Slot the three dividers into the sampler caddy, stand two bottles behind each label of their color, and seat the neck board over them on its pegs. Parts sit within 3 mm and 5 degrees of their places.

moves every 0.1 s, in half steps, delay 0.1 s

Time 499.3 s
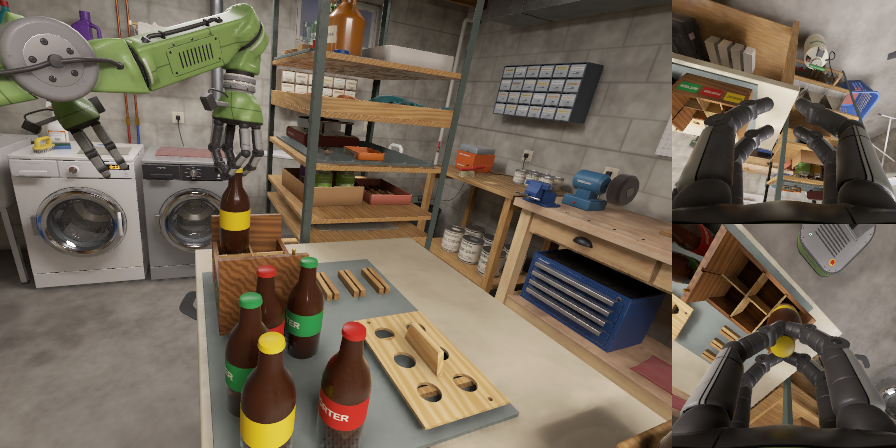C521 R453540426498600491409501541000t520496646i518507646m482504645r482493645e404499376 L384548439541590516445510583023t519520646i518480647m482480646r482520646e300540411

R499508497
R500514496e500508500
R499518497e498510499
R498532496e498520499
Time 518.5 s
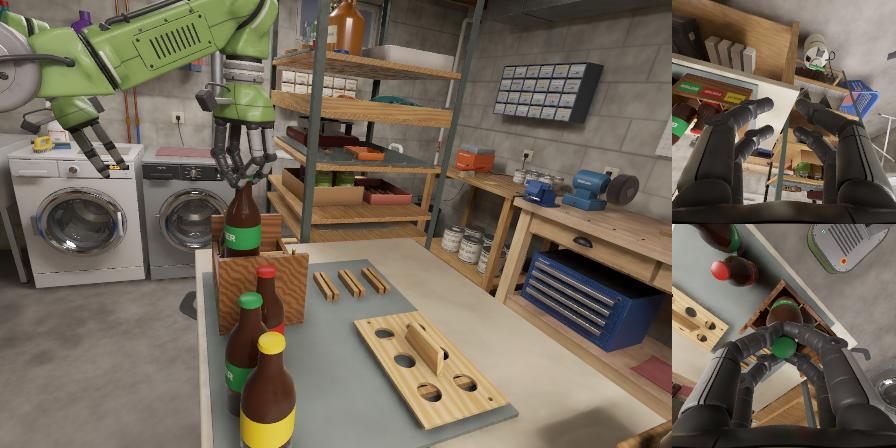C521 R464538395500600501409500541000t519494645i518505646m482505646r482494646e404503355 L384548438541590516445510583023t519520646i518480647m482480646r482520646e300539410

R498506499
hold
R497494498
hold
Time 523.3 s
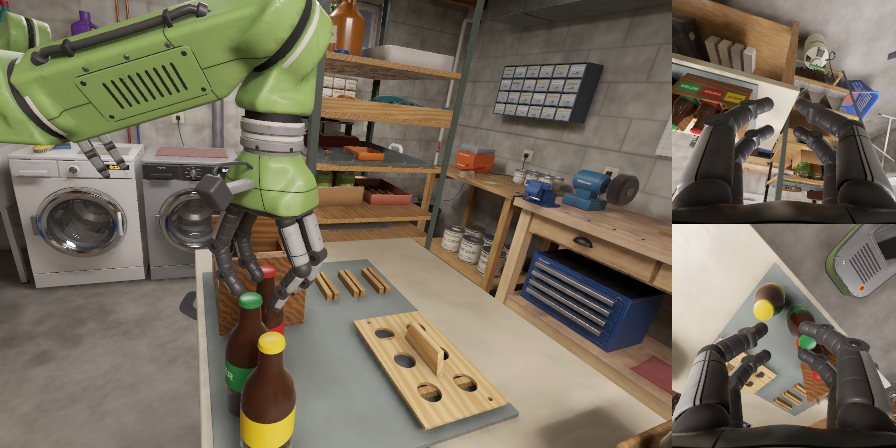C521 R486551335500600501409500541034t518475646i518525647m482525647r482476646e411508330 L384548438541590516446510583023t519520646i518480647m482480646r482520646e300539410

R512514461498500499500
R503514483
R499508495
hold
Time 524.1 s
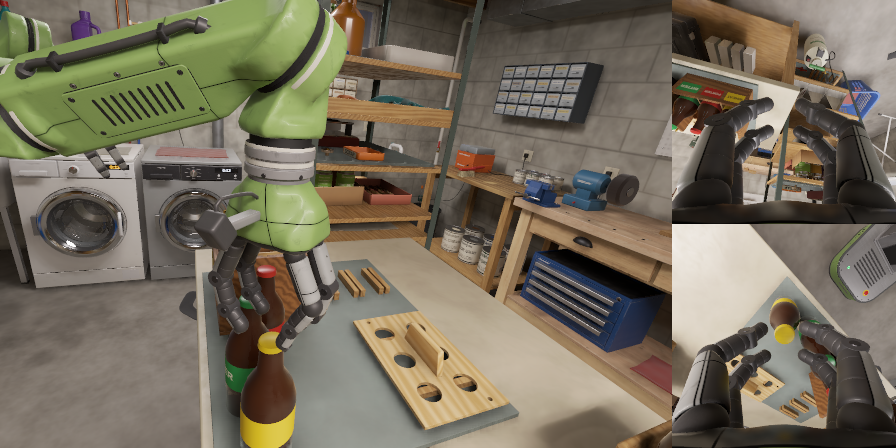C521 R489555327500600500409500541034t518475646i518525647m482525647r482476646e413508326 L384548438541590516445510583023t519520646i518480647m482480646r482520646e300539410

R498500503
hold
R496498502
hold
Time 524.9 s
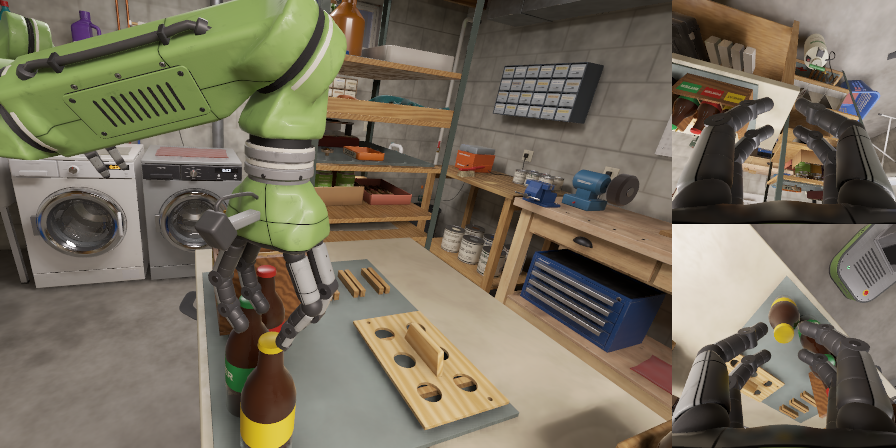C521 R488555327500600500409500541034t518475646i518525647m482525647r482476646e413508326 L384548438541590516445510583023t519520646i518480647m482480646r482520646e300539410

R499524502t500505500i500495500m500495500r500504500
R500526500500500500500t500505500i500495500m500495500r500504500
R497526501t500505500i500495500m500495500r500504500
R498520499t500505500i500495500m500495500r500504500
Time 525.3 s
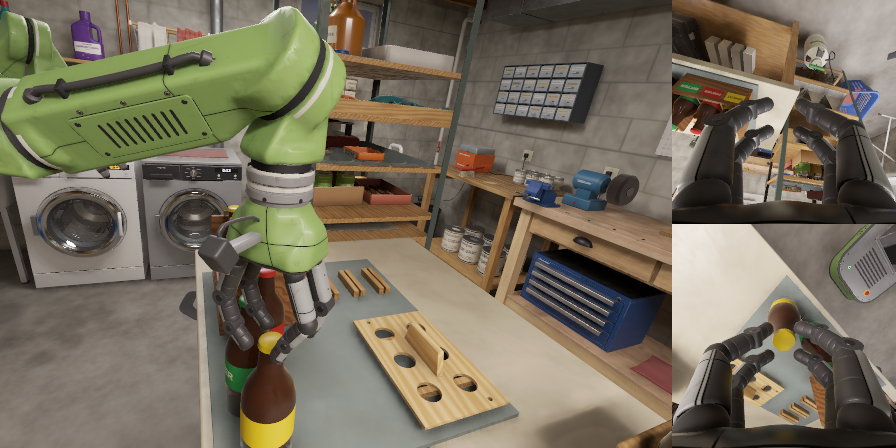C521 R489561328500600500409500541021t518482646i518519647m482518647r482481646e413511326 L384548438541590516445510583023t519520646i518480647m482480646r482520646e300539410

R497512501t500505500i500495500m500495500r500504500
R496506500t500505500i500495500m500495500r500504500
R497502501t500505500i500495500m500495500r500504500
Rt500505500i500495500m500495500r500504500
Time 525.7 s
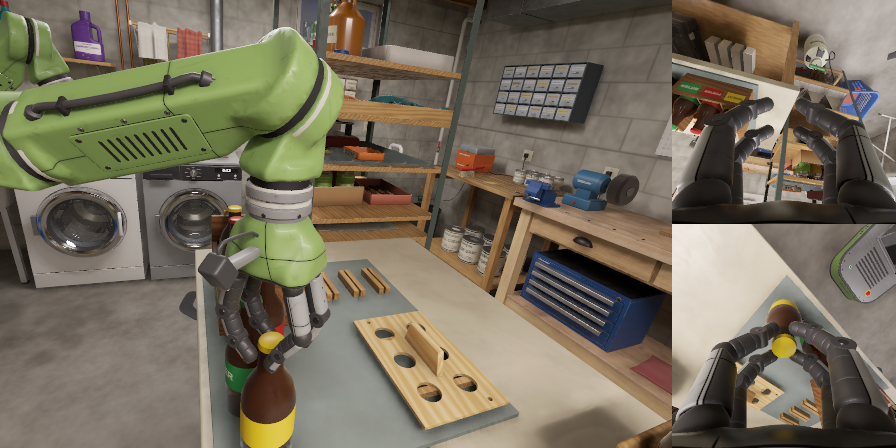C521 R488564328500600500409500541009t518488646i518513647m482513647r482485646e412514326 L384548438541590516445510583023t519520646i518480647m482480646r482520646e300539410

Rt500505500i500495500m500495500r500504500
Rt500505500i500495500m500495500r500504500
Ri500495500m500494500r500504500
Rr500504500
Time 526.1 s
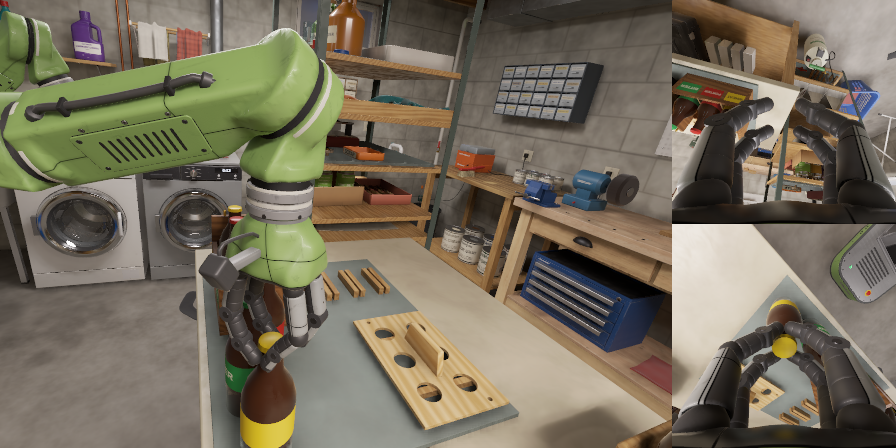C521 R489564328500600500409500541000t518493647i518508647m482509647r482490646e412514326 L384548438541590516445510583023t519520646i518480647m482480646r482520646e300539410

R497496501r500505500
R497488501501500498500t500503499r500505500
R501476505500500496500t500508496i500489495m500489494r500508496
R513462524500500493500t500513494i500481491m500481490r500515492
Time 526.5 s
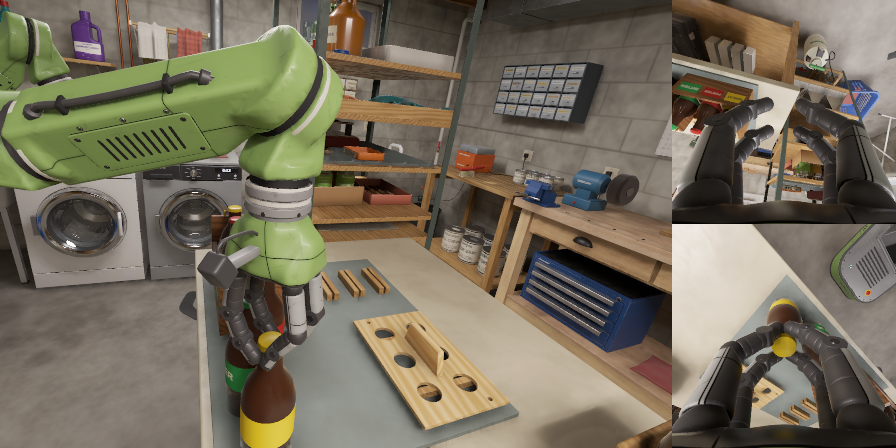C521 R489563328500600500409500541000t519493648i518507648m482508648r482492648e412514326 L384548438541590516445510583023t519520646i518480647m482480646r482520646e300539410

R526454546500500493500t500518491i500475486m500475486r500522487
R539448568501500494500t500518491i500475486m500475486
R546448582
R543450591502500497500r500521488
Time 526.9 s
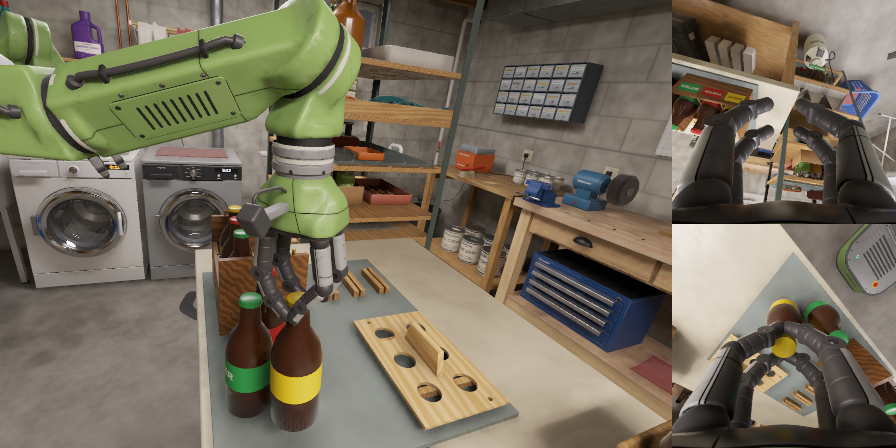C521 R496554339505600501409504540000t519495647i518506647m482504647r482494646e416509330 L384548438541590516445510583023t519520646i518480647m482480646r482520646e300539410

R538454595
R530456598501500494500e531454549
R522456600502500492500
R512456603504500493500
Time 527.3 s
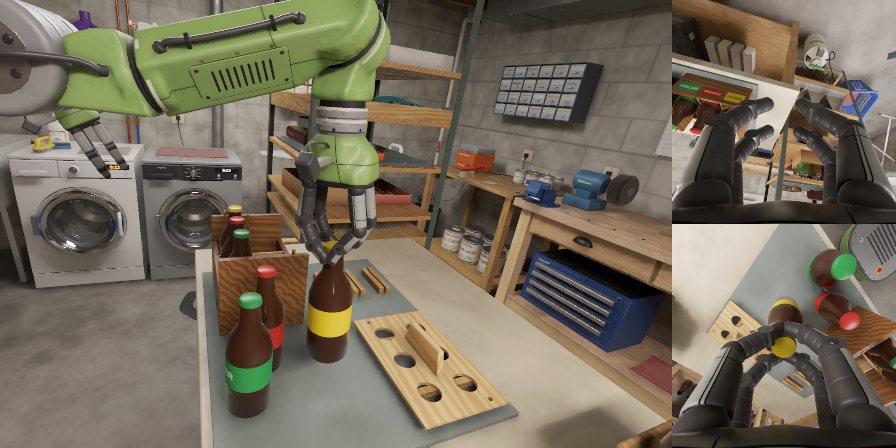C521 R505546359506600501409505541000t519495647i518506647m482504647r482494646e426499340 L384548438541590516445510583023t519520646i518480647m482480646r482520646e299539410

R507460605
R500464605505500496500
R491468607
R483472606
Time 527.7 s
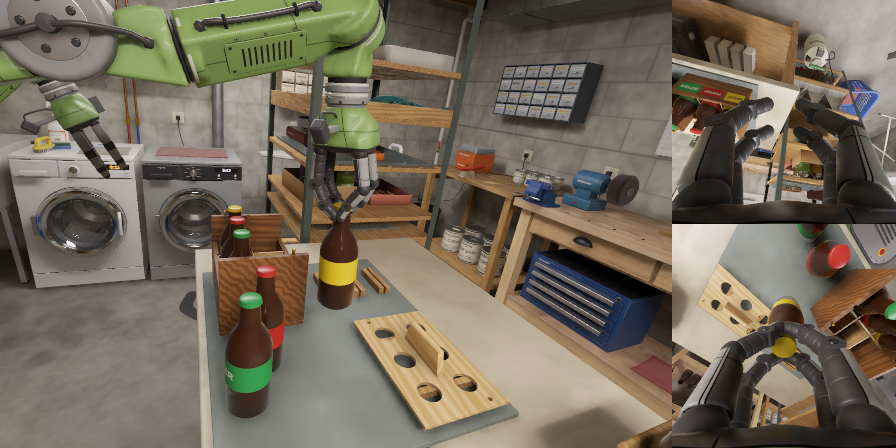C521 R506539381508600503409506541000t519495647i518506647m482504647r482494646e429492351 L384548438541590516445510583023t519520646i518480647m482480646r482520646e299539410

R475476604503500499500
R462480601
R453480598502500501500
R441484590
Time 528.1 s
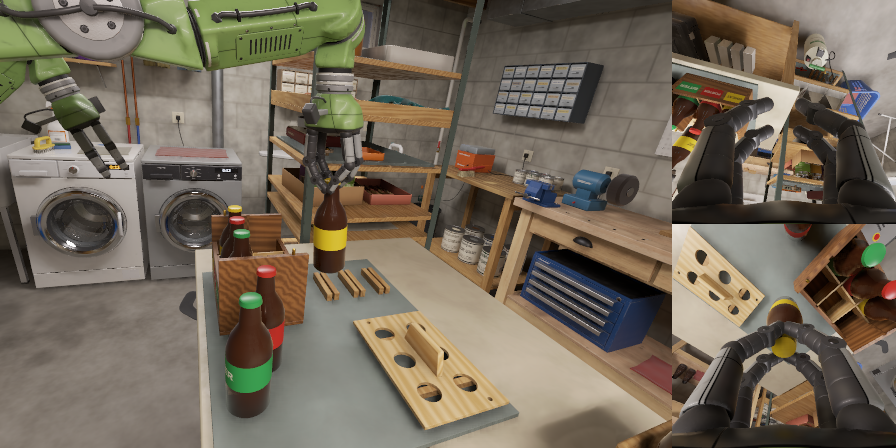C521 R501535404508600504409506541000t519495647i518506647m482504647r482494646e429485363 L384548438541590516445510583023t519520646i518480647m482480646r482520646e299539410

R430484584501500503500e471488543
R419488575501500505500e466498538
R413488562500500504500e461506533
R413498550497500505500
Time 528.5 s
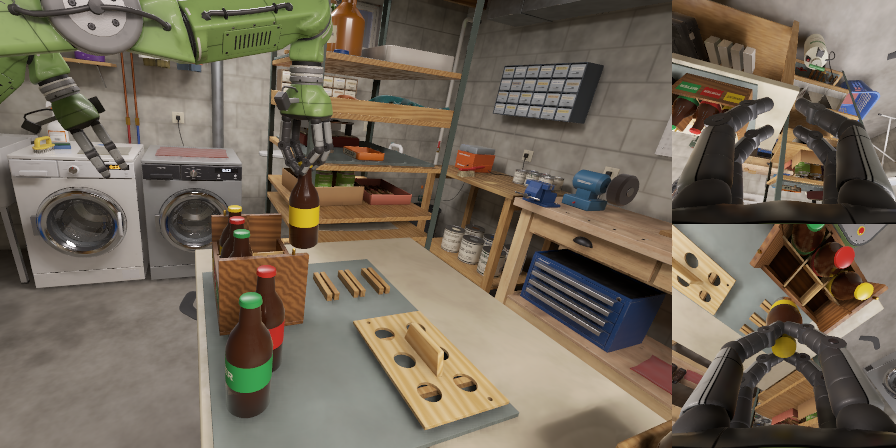C521 R486533422505600504409503541000t519495647i518506647m482504647r482494646e423484373 L384548439541590516445510583023t519520646i518480647m482480646r482520646e299538410

R420502543497500505500
R436514532496500507500
R455522520496500507500
R476522509497500505500
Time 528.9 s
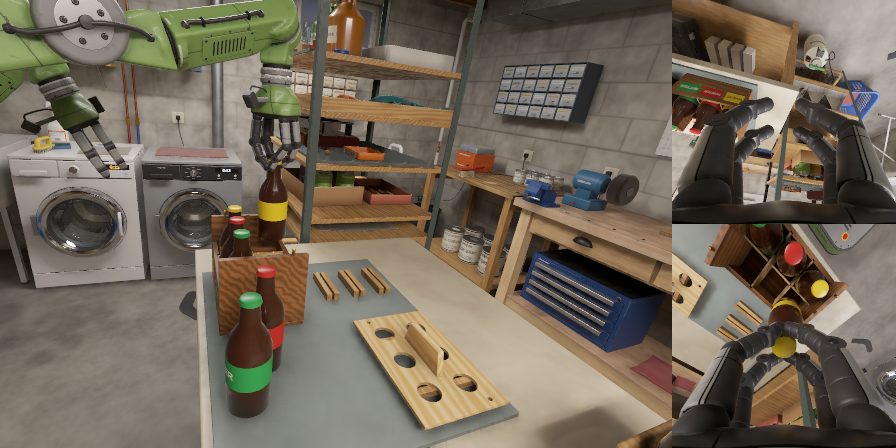C521 R471536432502600501409501541000t519495647i518506647m482504647r482494646e415487378 L383548439541590516445510583023t519520646i518480647m482480646r482520646e299538410

R491516499
hold
hold
R496494495
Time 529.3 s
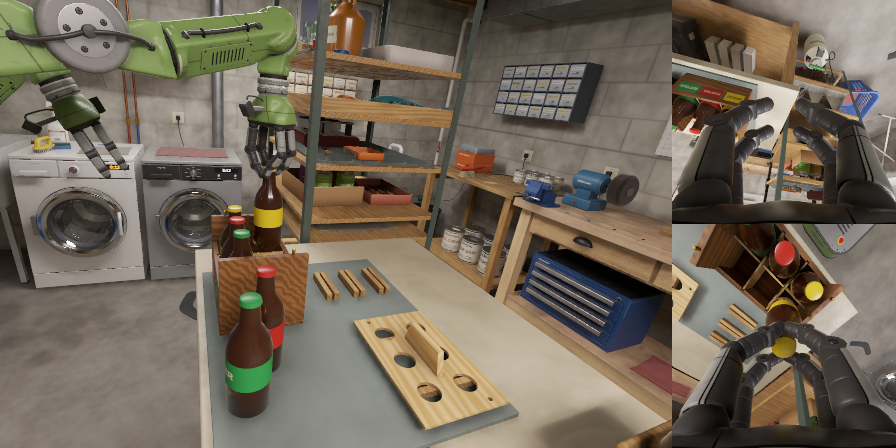C521 R469540432500600500409500541000t519495647i518506647m482504647r482494646e414489379 L384548439541590516445510583023t519520646i518480647m482480646r482520646e299538410

hold
hold
R496496500
R493498500
